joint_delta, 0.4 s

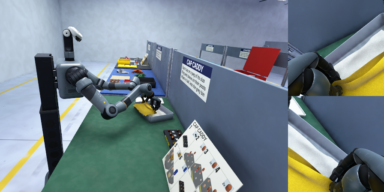R joints 30 26 -22 93 20 -77 30, 668 -199 95, -1 1 -100, 100 2 -1, 0, tips 18 40 122, 24 57 125, 6 54 125, -14 43 56. L joints 47 12 -44 79 11 -80 55, 665 -13 92, -1 0 -100, -100 -3 1, 0, tips 18 -41 121, 24 -58 124, 6 -53 123, -14 -43 57. Torso joints 669. Base. Camera -12 -1338 665, 42 84 -33, 90 -43 6

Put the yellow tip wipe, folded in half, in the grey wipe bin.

R539489491424506537490500t503525488i499484493m500485491r500500500 L547511467431545550516500t503477489i499514494m500512494r500501501 B500500500
